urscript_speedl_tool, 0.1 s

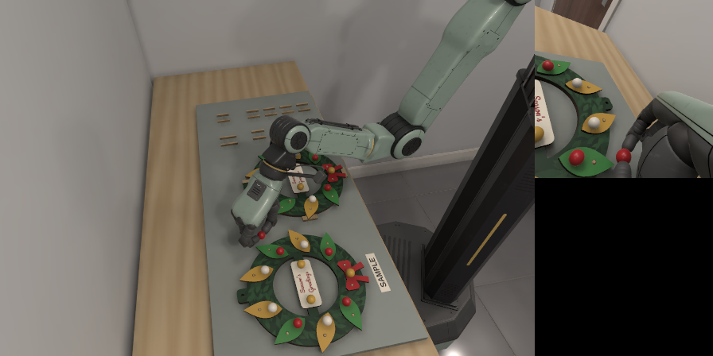R -41 711 486, -3 100 -3, -68 -4 -74, 6, tips 22 37 128, 24 72 130, 8 54 76, -13 51 67. Base. Camera 1636, -2 72 69, 100 3 0

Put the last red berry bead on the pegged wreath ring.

speedl(in_tool([-0.066, -0.236, -0.004, 0.01, 0.01, 0.58]), a=5)
rq_move(255)
set_thumb([0.000, 0.000, 0.000])
set_index([0.000, 0.000, 0.000])
set_middle([0.000, 0.000, 0.000])
set_ring([0.000, 0.000, 0.000])
set_base([0.000, 0.000, 0.00])
